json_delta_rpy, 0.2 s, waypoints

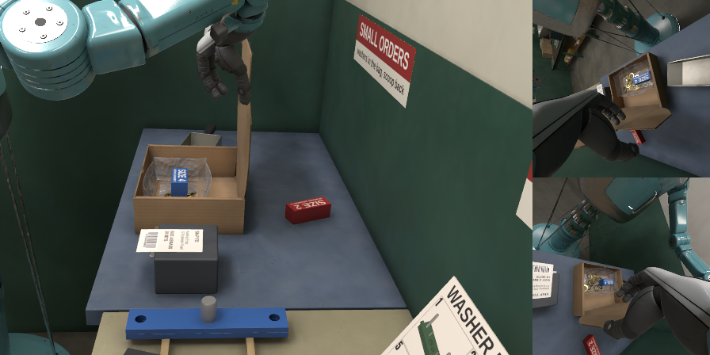R 536 -221 308, 31 9 -95, -51 86 -8, 48, tips 15 15 124, 21 78 125, 4 78 125. L 618 113 285, 58 -20 -79, 70 61 37, 49, tips 15 -15 124, 21 -78 125, 4 -79 125. Base. Camera 372 -1062 561, 24 87 -42, 97 -24 7

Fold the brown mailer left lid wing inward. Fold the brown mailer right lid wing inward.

{"right": {"position": {"x": 28.9, "y": 14.2, "z": -16.8}, "rotation": {"roll": -4.0, "pitch": -2.9, "yaw": 5.6}, "thumb": {"thumb_x": -0.6, "thumb_y": -0.3, "thumb_z": -0.4}, "index": {"index_x": 0.0, "index_y": 0.4, "index_z": -0.3}, "middle": {"middle_x": 0.0, "middle_y": -0.4, "middle_z": -0.2}}, "left": {"position": {"x": 7.9, "y": 15.1, "z": -7.1}, "rotation": {"roll": 3.3, "pitch": -0.4, "yaw": -8.0}, "thumb": {"thumb_x": 0.1, "thumb_y": 0.1, "thumb_z": 0.0}, "index": {"index_x": 0.0, "index_y": -0.2, "index_z": 0.0}, "middle": {"middle_x": 0.1, "middle_y": 0.5, "middle_z": -0.1}}, "base": {"forward": 0.2, "left": 0.0, "turn_left": 0.0}}
